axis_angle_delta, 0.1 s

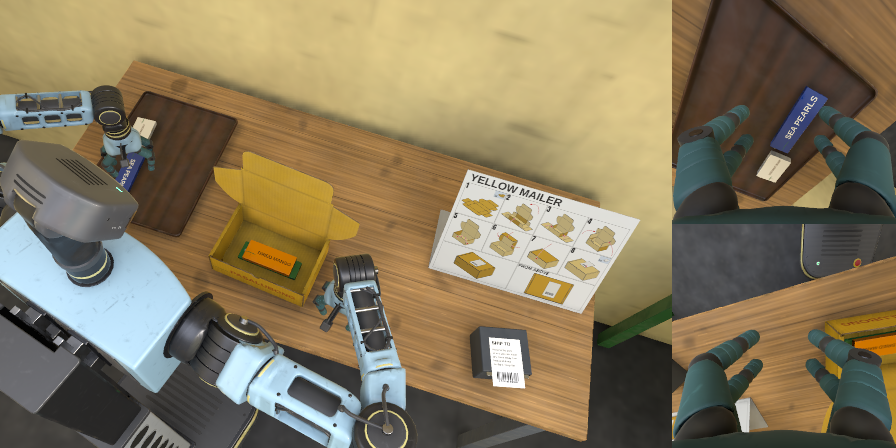R 317 -335 969, 0 0 -100, 0 100 0, 50, tips 19 -33 131, 19 33 131, -19 33 131, -19 -33 131. L 382 321 913, 0 -1 -100, -74 67 0, 72, tips 18 44 131, 19 -44 131, -19 -44 131, -19 44 131. Base. Camera -77 -424 2085, 45 17 -88, 51 -85 10

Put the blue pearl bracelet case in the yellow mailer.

right position: 0.0 0.0 0.0; gripper: 4.9; thumb: 0.0 0.0 0.0; index: 0.0 0.0 0.0; middle: 0.0 -0.1 0.0; ring: 0.0 0.0 0.0
left position: 0.4 5.1 -0.9; rotation: 0.02 -0.01 -1.00 24.5; gripper: 7.2; index: 0.0 0.0 0.0; middle: 0.0 0.0 0.0; ring: 0.0 0.1 0.0
base: 0.0 0.0 0.0
